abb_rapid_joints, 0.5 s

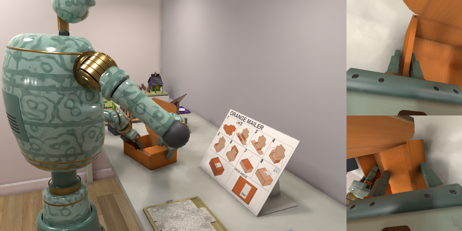R joints 41 44 -67 103 77 -56 70, 431 -117 870, 22 53 -82, -3 -83 -55, 71. L joints 32 27 -72 102 25 -86 97, 437 90 825, 60 -4 -80, -5 -100 1, 20. Torso joints 405. Base. Camera -445 -1137 1456, 64 71 -30, 75 -67 3
T_ROB_R: MoveAbsJ [41.2,44.4,-67.0,102.8,77.1,-56.1,69.6], vmax, fine, tool0;
T_ROB_R: g_MoveTo 71.3;
T_ROB_L: MoveAbsJ [31.9,26.7,-71.7,102.3,25.2,-85.8,96.5], vmax, fine, tool0;
T_ROB_L: g_MoveTo 20.2;
Set_torso [405.4];
Set_base [0.0,0.0,0.0];

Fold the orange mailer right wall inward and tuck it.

T_ROB_R: MoveAbsJ [38.6,37.8,-70.9,109.9,46.5,-78.7,98.4], vmax, fine, tool0;
T_ROB_R: g_MoveTo 47.6;
T_ROB_L: MoveAbsJ [31.6,26.4,-72.3,101.1,22.8,-84.4,97.2], vmax, fine, tool0;
